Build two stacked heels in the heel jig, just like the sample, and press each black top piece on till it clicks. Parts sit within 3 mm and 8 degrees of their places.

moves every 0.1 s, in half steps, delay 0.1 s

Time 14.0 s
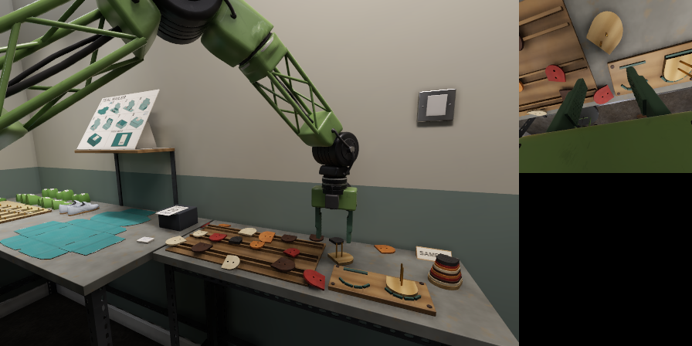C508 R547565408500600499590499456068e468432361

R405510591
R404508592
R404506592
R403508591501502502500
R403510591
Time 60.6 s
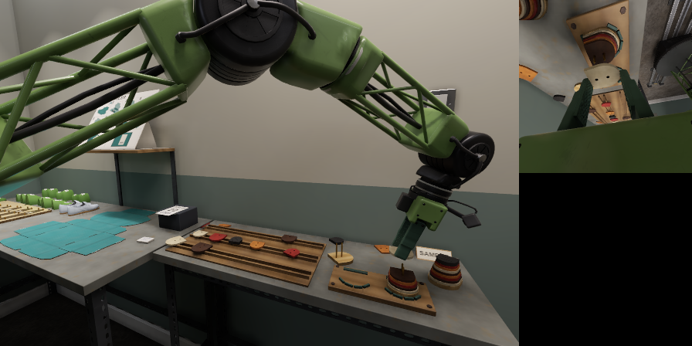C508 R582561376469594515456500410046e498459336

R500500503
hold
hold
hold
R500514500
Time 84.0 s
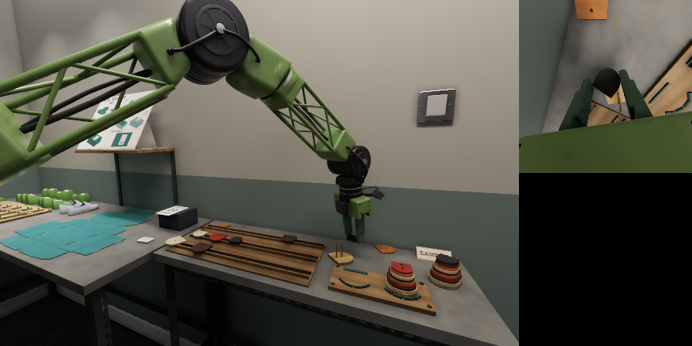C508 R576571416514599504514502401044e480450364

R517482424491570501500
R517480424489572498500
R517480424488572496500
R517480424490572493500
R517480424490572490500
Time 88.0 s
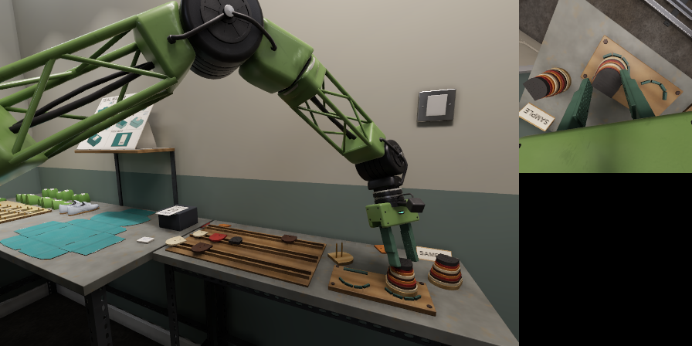C508 R585568375512594468407500463047e487450353

hold
hold
R500504500500500500511
hold
hold
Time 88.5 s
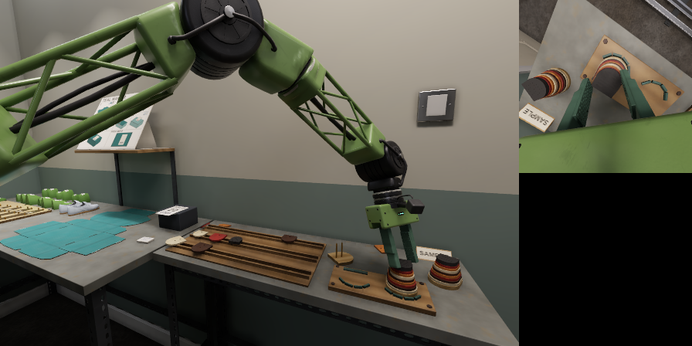C508 R585569375513594468407500463052e487451353

hold
R498488501501496502500
R496470505502486506500
R486464522504470512500
R471478550507448520500
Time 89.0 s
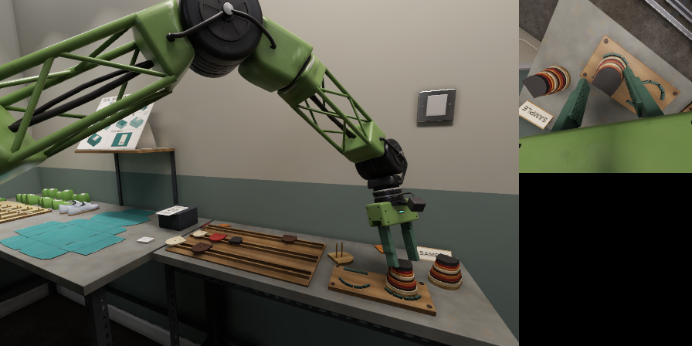C508 R584565375512595470410497456058e485448353

R461494569509432523500
R458504572509428523500
R458510572511428522500
R459514570512426521500
R459512570514426517500
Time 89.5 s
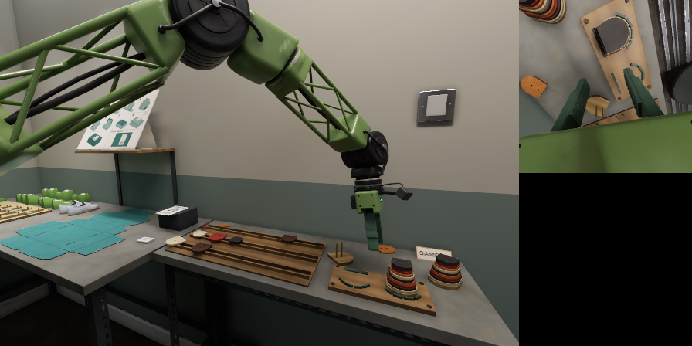C508 R574565394507598484456489411058e480445358

R458512572515428514500
R459512570514428512500
R467512557511438509500
R475508545511454505500
R486504525507474503500
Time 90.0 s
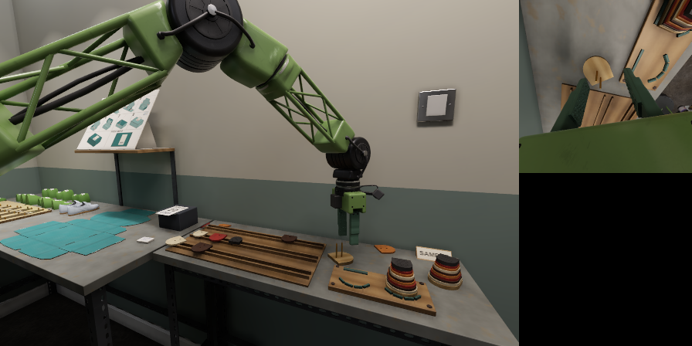C508 R564568411501600498518498402058e477444364

R494500509
R498502501501498502500
hold
R502500499
hold
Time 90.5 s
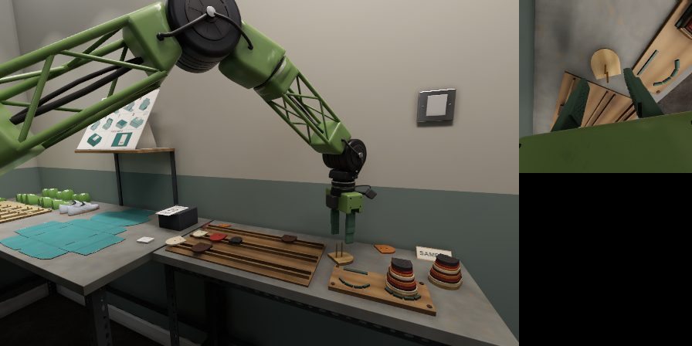C508 R562569413500600500526500403058e477445364

hold
R500520500500500500511
R500540500
R500552500
R500550500
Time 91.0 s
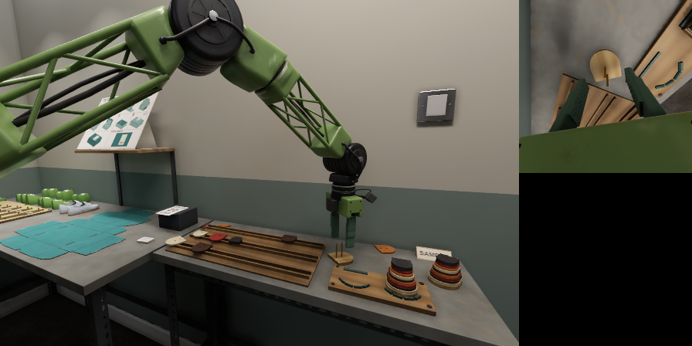C508 R562574413500600500526500403069e479448365

R500544500
R500536500
R500526500
R500520500
R500510500
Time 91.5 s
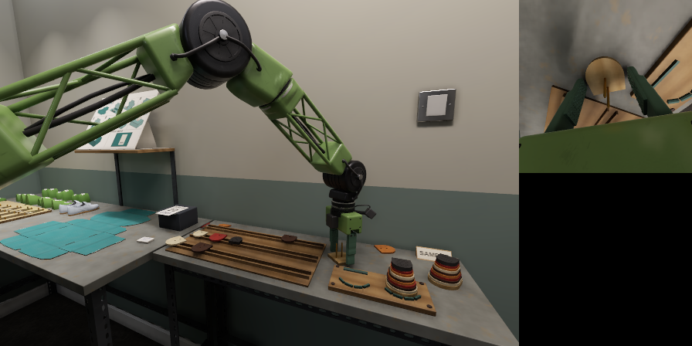C508 R562584413500600500526500403069e482453367

hold
hold
R500500500500502500483
hold
hold
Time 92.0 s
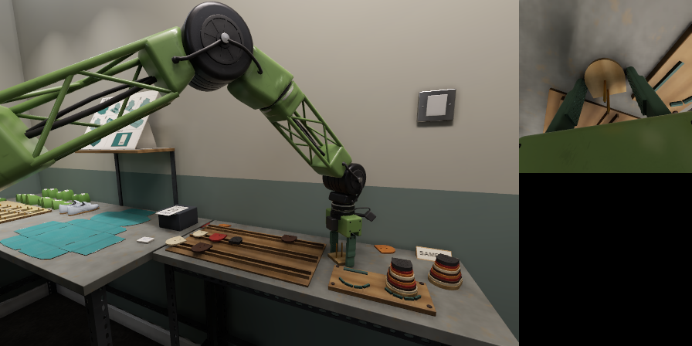C508 R562585413500600500525500403061e482453367

hold
hold
hold
R500492500500506500500
R500478500500518500500
R500466493500538500500
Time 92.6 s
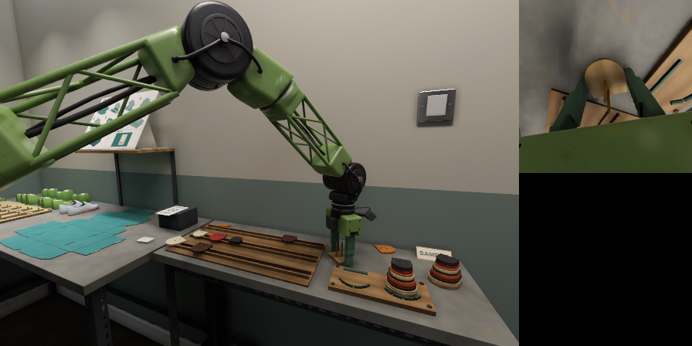C508 R562583413500600500519500402061e481452366

R499466481500564500500
R496474471500578500500
R497482465500582500500
R498486462500584500500
R497490461501586502500
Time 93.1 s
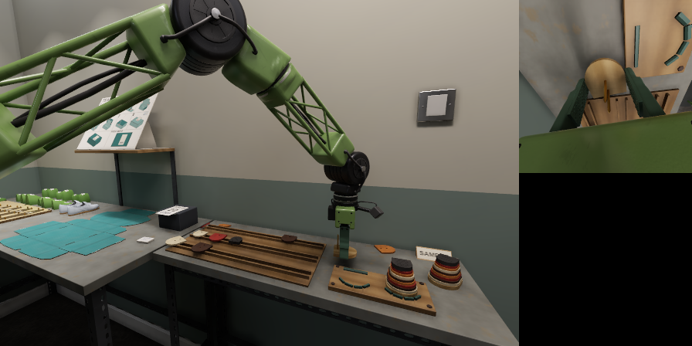C508 R562576406501600500451500413061e479445361

R496492459501586502500
R497494458500586500500
R498494460498586501500
R497496458498586501500
R497496458500586500500
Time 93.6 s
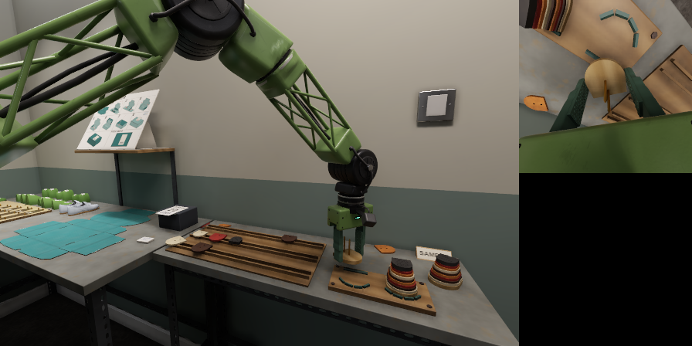C508 R561575394500600500403500476061e479440354

R497496458500584500500
R497496461500580500500
R498496470500564500500
R497496478500546500500
R499500488498524501500
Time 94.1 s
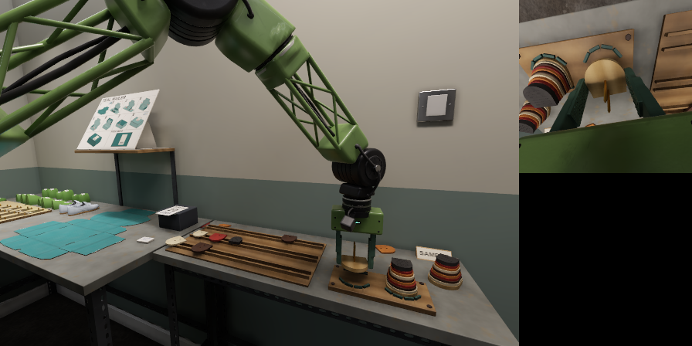C508 R560574385500600501408500540061e479437348

hold
hold
R501500502500500500500
R502500506
R512498528
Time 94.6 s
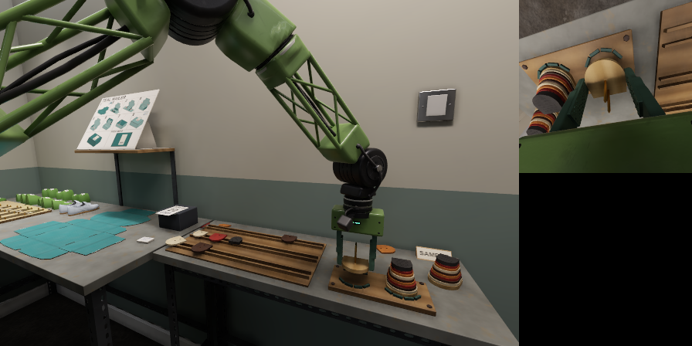C508 R561574385500600500410500543061e479437349

R526496555
R542498583
R549496597
R542496588
R531498564
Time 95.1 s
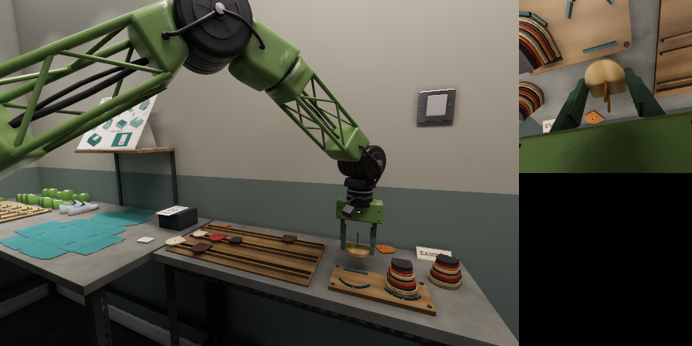C508 R571573406499600499410500543061e483450360

R516496533
R505500511
hold
hold
R499518496503500498500
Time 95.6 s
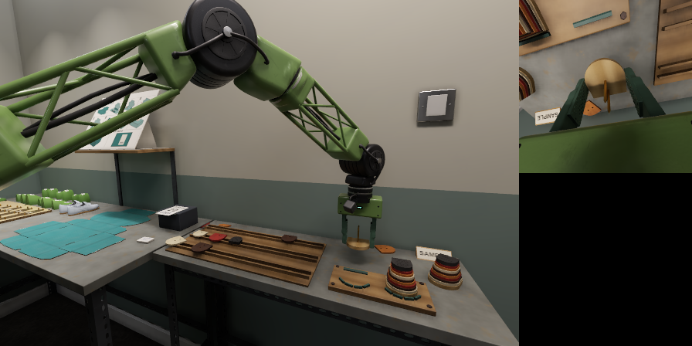C508 R573572410500600500410500543061e484453362

R498532494506502498500
R498538497509502499500
R500538500508500497500
R500532500
R498528501
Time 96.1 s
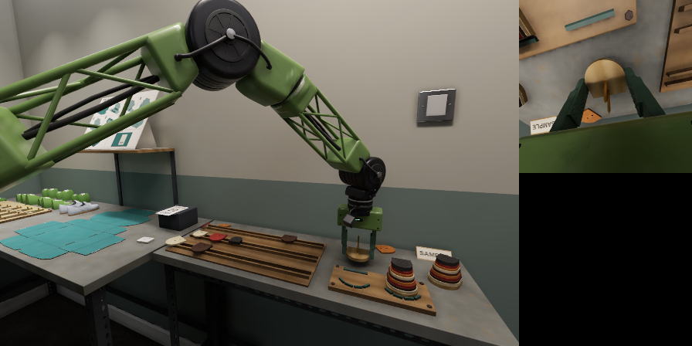C508 R572582409502600506410499544061e486455361

R500522503
R501516502
hold
R500502500
hold
hold
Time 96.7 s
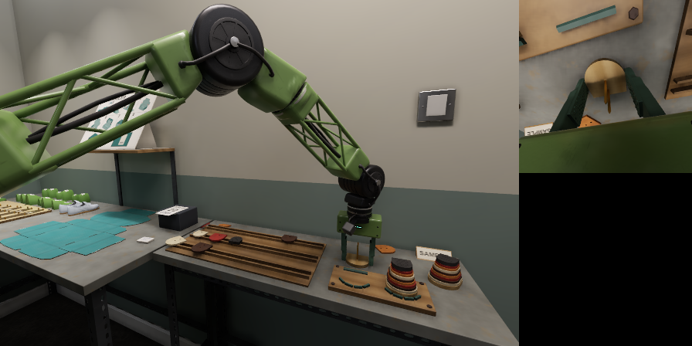C508 R572585410502600505410499544061e487457362

R500502500501500502510
R500502500501500502509
hold
hold
R500486500498500501500
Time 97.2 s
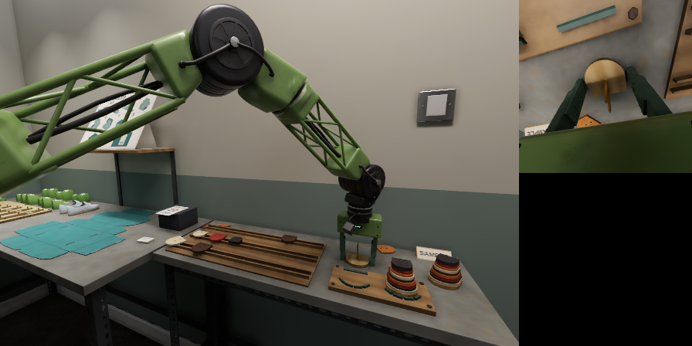C508 R572585410502600506410499544069e487457362

R501454502496500501500
R501428502494500502500
R501422502494498502500
R501444502494498502500
R500474500
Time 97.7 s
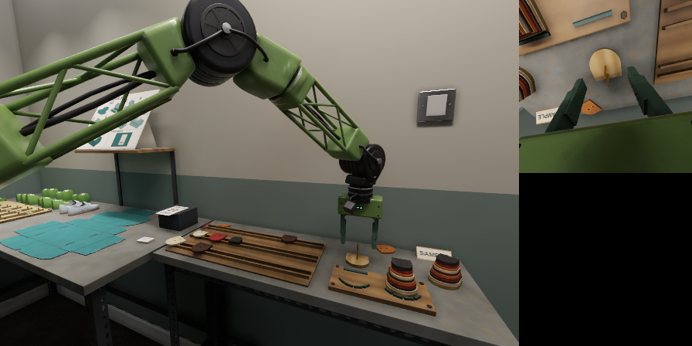C508 R573569410501600501410500543070e483451362

hold
R500502500
hold
R500500500
hold
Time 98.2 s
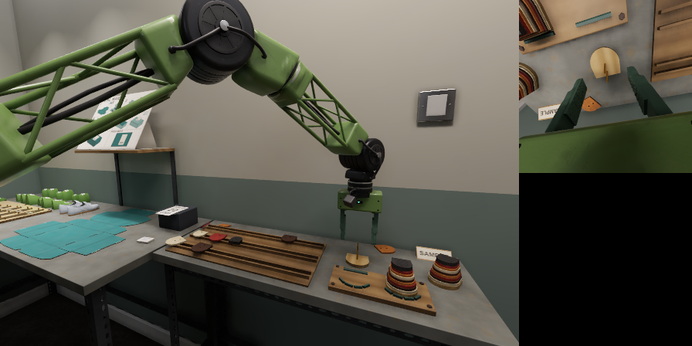C508 R573569410500600500410500543070e483451362

R502502499
hold
hold
hold
R499520498
R498540497
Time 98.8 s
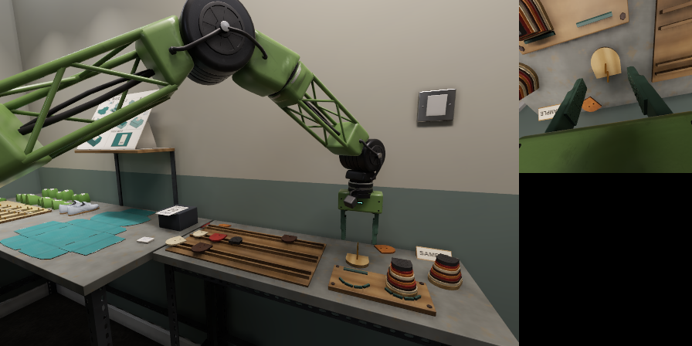C508 R573569410500600500410500543070e483452362

R499550498
R500546500
R500542500
R500538500
R499528498
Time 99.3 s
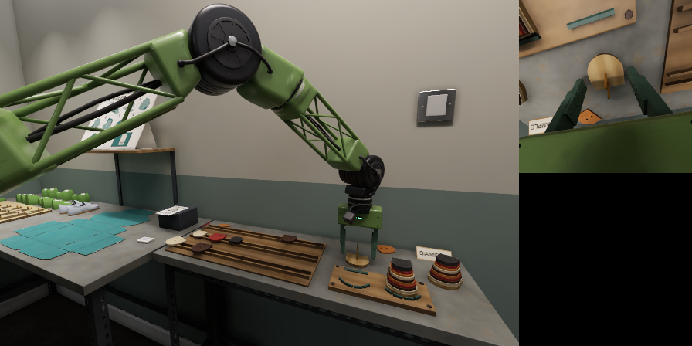C508 R573582410500600500410500543070e486458363

R499520498
hold
hold
R501502502500500497490
R501502502500500497490
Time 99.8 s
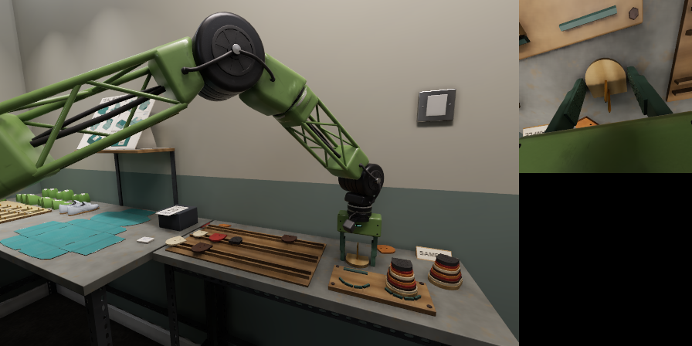C508 R573585409500600500410500543069e487458364

R500502500500500500487
R502500499
hold
R500500500
R499496498500500500490
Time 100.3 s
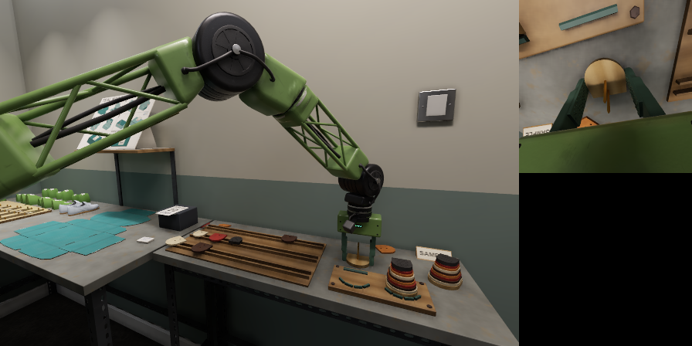C508 R573585409501600500410501543061e487459364

R498478497
R494458487
R478452459
R464462428500502503500
R458474412
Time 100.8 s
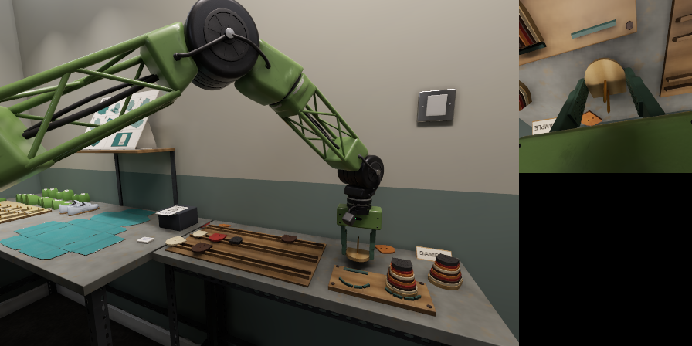C508 R570577403501600500410501543061e483448358

R457484415
R466492431
R475494451
R488498476
R494498492
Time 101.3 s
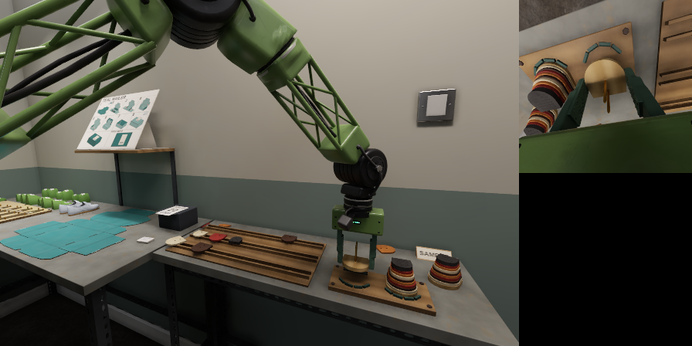C508 R561574385500600500410500544061e479437348

R500502500
hold
R503500505
R512498528
R528496556
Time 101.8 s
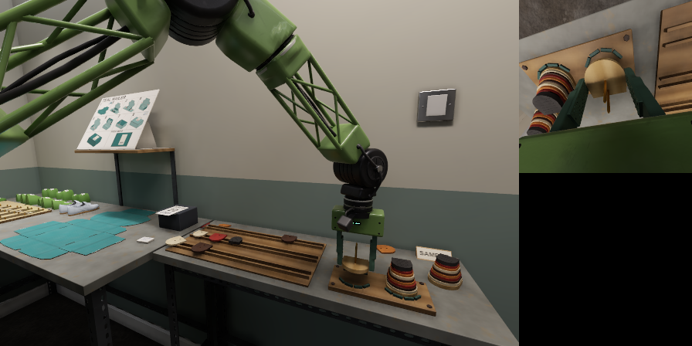C508 R561574385500600500410500544061e480438350

R542498583
R549496597
R542498588
R531498564
R516496533
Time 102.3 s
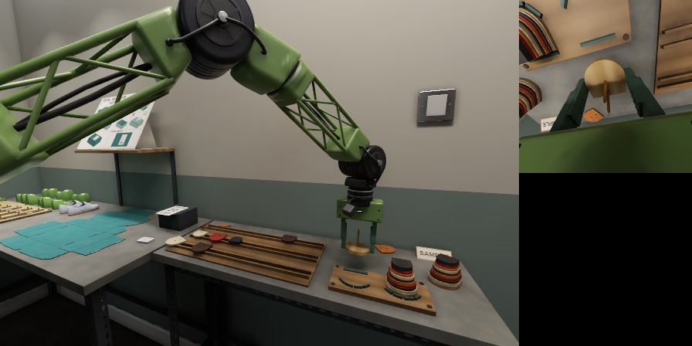C508 R571573407499600500410500543061e484452362

R505500511
hold
hold
R498516497503500498500
R498530494508500497500
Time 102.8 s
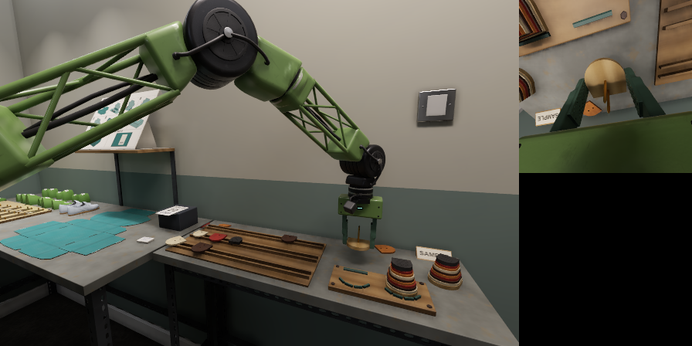C508 R573573410500600500410500544061e484453362

R499538496508500497500
R500538500508500497500
R500532503506500498500
R501528502
R500522503
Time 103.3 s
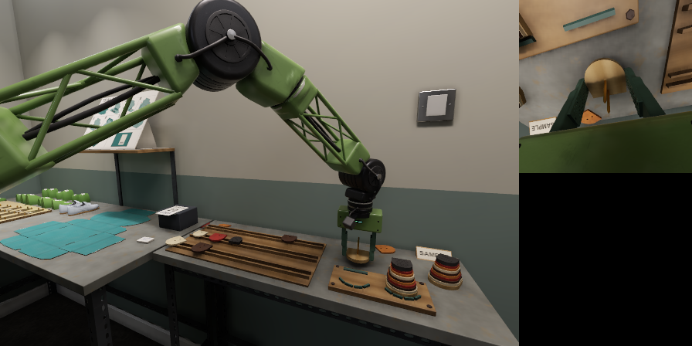C508 R573582409502600506410499544061e486455361

R500516503
R500506500
R500504500
hold
hold
